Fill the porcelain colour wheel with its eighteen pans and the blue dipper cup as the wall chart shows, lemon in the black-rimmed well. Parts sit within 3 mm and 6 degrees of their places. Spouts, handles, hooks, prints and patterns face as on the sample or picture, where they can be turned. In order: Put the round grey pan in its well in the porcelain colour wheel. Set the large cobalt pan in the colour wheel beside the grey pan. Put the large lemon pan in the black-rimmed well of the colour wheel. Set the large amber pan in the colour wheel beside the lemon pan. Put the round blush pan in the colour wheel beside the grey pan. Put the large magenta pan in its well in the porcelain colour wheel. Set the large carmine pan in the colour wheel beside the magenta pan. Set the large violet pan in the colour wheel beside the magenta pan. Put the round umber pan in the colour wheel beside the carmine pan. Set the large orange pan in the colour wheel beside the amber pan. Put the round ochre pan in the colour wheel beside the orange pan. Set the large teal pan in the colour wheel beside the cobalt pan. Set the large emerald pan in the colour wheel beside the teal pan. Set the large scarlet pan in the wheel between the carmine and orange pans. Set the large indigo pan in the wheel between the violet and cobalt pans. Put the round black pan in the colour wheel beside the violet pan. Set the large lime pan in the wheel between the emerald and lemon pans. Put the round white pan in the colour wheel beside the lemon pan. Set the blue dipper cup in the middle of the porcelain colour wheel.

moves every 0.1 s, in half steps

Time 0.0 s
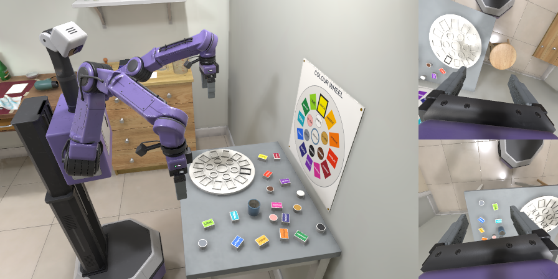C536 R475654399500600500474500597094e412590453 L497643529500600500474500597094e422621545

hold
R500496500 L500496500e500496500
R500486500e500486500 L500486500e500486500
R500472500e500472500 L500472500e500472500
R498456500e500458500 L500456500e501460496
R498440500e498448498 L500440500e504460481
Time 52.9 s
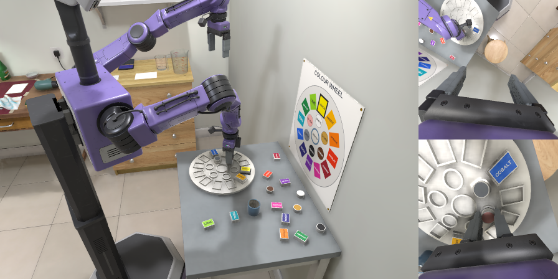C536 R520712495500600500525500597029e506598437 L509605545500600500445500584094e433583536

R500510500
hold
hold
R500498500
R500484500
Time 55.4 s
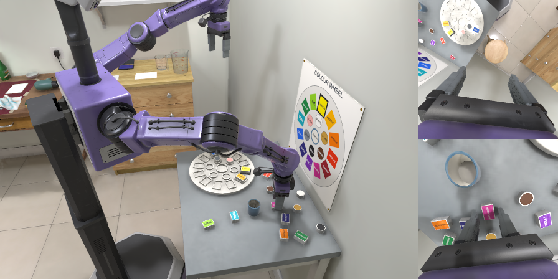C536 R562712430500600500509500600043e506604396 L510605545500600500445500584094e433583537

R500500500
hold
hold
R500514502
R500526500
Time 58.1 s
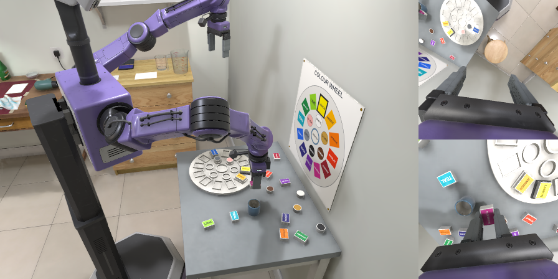C536 R539699444501600500497500600027e500590392 L509605545500600500445500584094e433583537

R368500579500482502500e499466541
R368500579500482502500e501468551
R368500579500482502500
R368500579500480502500
R368500579500480502500
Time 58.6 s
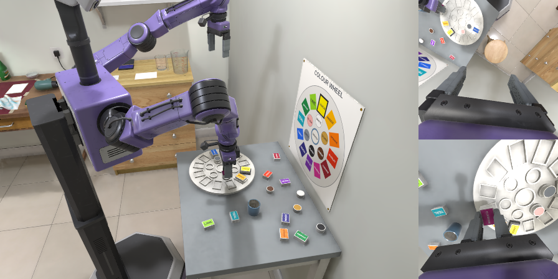C536 R512699460500600499484501599027e501584403 L509605545500600500445500584094e433584536

R370502578502480502500
R377518575502482500500
R390536566502482502500
R417550549500486502500
R446550533502490502500
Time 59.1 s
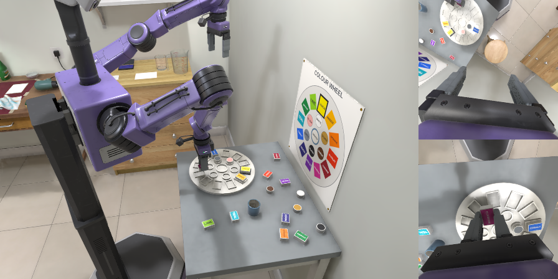C536 R489703474500600499472501596027e503584421 L509605545500600500445500584094e433584536

R473538518
hold
hold
hold
hold
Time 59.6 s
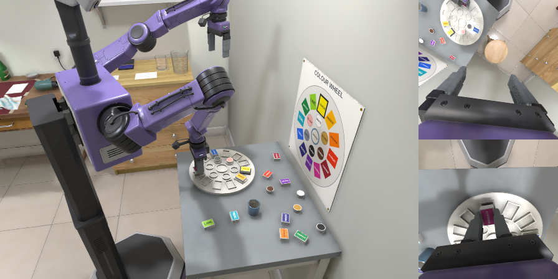C536 R486708476500600500470500595027e504587427 L510605545500600500445500584094e433584536

hold
R500506500498498500500
R500514500
R500522500
R500526502
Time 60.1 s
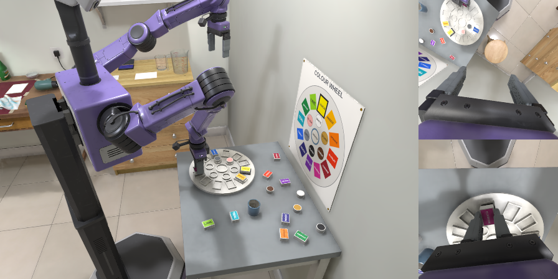C536 R486709476500600500469500595027e504589428 L509605545500600500445500584094e433584536

R500524502
R500518500500500500511
R500510500
R500504500
hold
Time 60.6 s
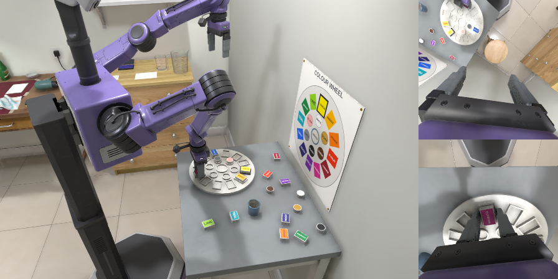C536 R486713476500600500469500595038e505591430 L509605545500600500445500584094e433584536

R500498500
R500484500
R509466502502500500500
R538458512503504495500
R573460523504508491520
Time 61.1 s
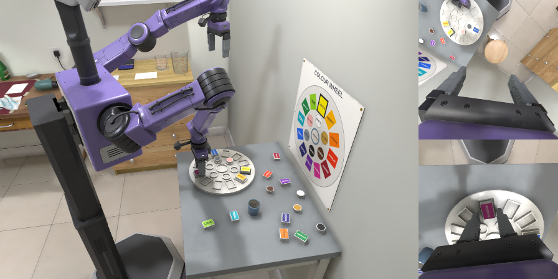C536 R489708477501600501470500595038e504588427 L509605545500600500445500584094e433584536

R606474536503512487500
R626486541503514485500e501502504
R637494545503514485500e505512513
R639498545503514485500e506518519
R639498545505514485500
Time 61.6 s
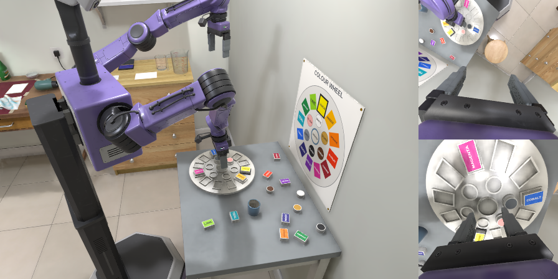C536 R514706485511599502479500598058e504589427 L510605545500600500445500584094e433583536

R639498545504514483500
R641498544504514483500
R641500544502514483500
R641500544502514483500
R641498544502516483500
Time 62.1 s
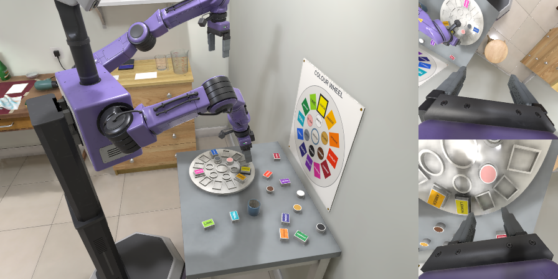C536 R542706494522598502489500599058e506597433 L510605545500600500445500584094e433583536

R641498544502514481500
R639500543502514481500
R634506542502514481500
R626516539502514483500
R599524531501512485500
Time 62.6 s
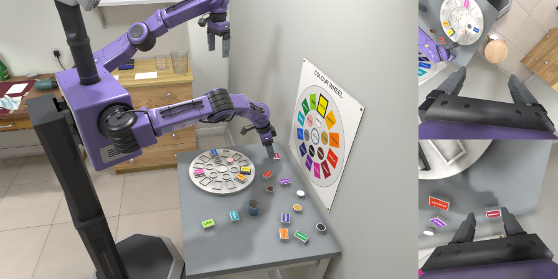C536 R570707503532595500499500600058e506612444 L510605545500600500445500584094e433583536

R566530522500508490500
R536522513
R515514505501502496500
hold
hold
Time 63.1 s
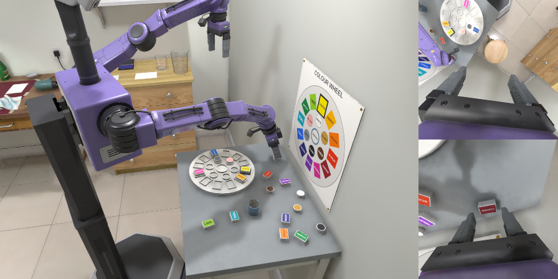C536 R576710505536593500502500600058e503623451 L509605545500600500445500584094e433583536

R500500500
hold
hold
hold
R498498500
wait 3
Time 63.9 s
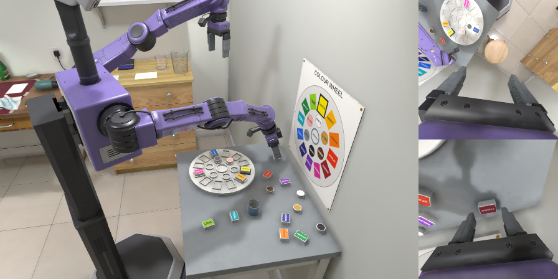C536 R576710505536593500502500600058e503623451 L509605545500600500445500584094e433583536

R498514502
R498528502
R498534500
R500528500
hold
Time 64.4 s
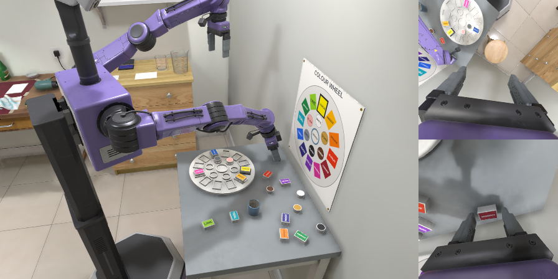C536 R576715505536593499502500600058e502627452 L510605545500600500445500584094e433583536

hold
hold
R498500500500500500479
hold
hold
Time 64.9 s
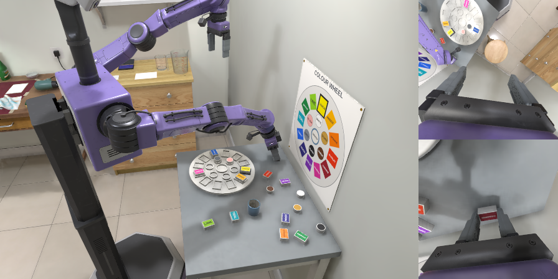C536 R576715505536593500502500600040e502628452 L509605545500600500445500584094e433583536

hold
R500498498
R498482498500500500497
R493464495500502500500
R473440488500508500500
R445430473500518500497e516378460
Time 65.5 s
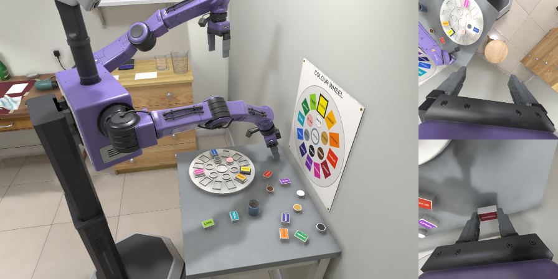C536 R574710504536593499504500600040e504622450 L510605545500600500445500584094e433583537

R413440458500524500497
R391462443500530500497
R375482436498532502497
R370494433498532502497
R368498433498532502497
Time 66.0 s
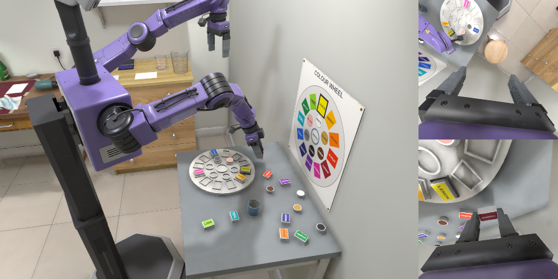C536 R552703493536593492523499597040e504598442 L509605545500600500445500584094e433583536

R366500434498532500500e478430486
R364500434498532500500e476436493
R364500434498532500500e475444497
R365500436498532502500e477452497
R366502434500532502500
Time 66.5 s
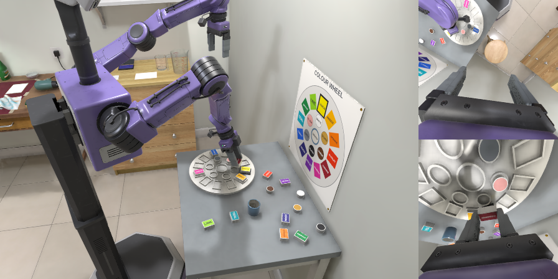C536 R525703480533593484544500590040e500585439 L509605545500600500445500584094e433583537

R366502434500534502500
R367502436500532500500
R369504437498532500500
R376508442498530500500
R404516454498526500500
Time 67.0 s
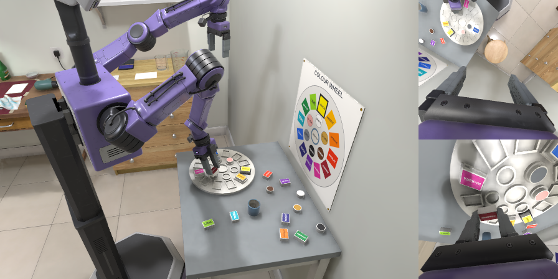C536 R499704468529593478562500578040e497580440 L509605545500600500445500584094e433583537

R436520469500518500500
R468518485
R486512493
hold
R498500498500500502497
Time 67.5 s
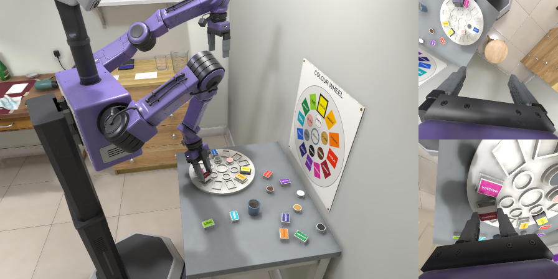C536 R493707465527593476567499574040e497582442 L510605545500600500445500584094e433583536

R498498500500500500497
R500498500500500500497
R500500500500500500497
hold
R500500500500500500497
R500500500500500500497
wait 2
R500506500500500500497
R502514500500500500497
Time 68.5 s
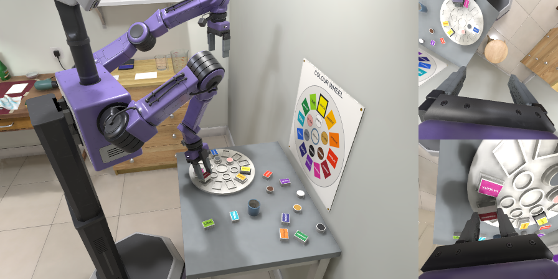C536 R493707465527593476567500574040e497582442 L509605545500600500445500584094e433583537

R502522500
R502524500
R500522500
R500518500500500500511
hold
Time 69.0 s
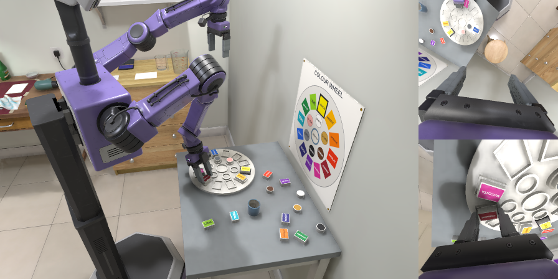C536 R493711465527593476567500574051e498586444 L509605545500600500445500584094e433583537

hold
hold
R500496500
R500482500
R510466500500504500500
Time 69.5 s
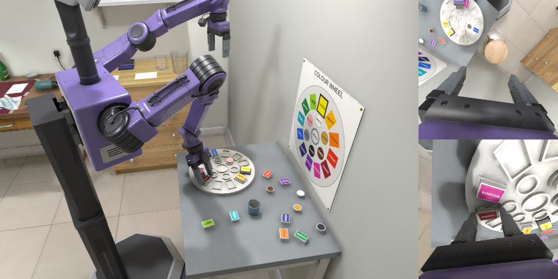C536 R493710465527593476567500574051e498586444 L509605545500600500445500584094e433583537

R541462499503510503500
R579468497508518506507
R614482495510526510500
R636492494513530511500
R644500494513532511500
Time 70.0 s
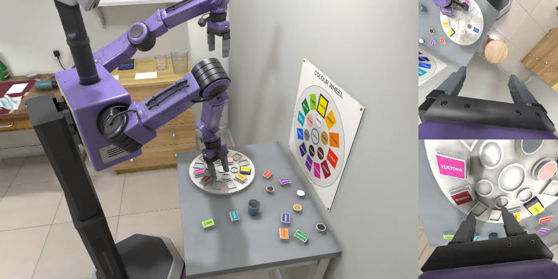C536 R512706464518596478577500564058e501583430 L509605545500600500445500584094e433583537

R646502494515532511500
R644500494514532509500
R646500494516532509500
R647500496516530509500
R647500496516530507500
